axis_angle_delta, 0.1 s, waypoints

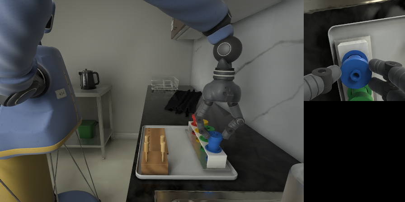R 786 -381 984, -1 0 -100, -95 30 1, 40, tips 0 -31 176, 15 30 178, -15 32 177. Base. Camera 525 -839 1219, 9 96 -26, 100 -9 1

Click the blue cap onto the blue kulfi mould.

position: 0.0 0.1 -1.3; rotation: -0.96 -0.10 0.26 0.1; gripper: 2.6; thumb: 0.0 0.9 -0.2; index: 0.0 -0.9 -0.2; middle: 0.0 -0.4 -0.1
base: -0.1 0.0 0.0
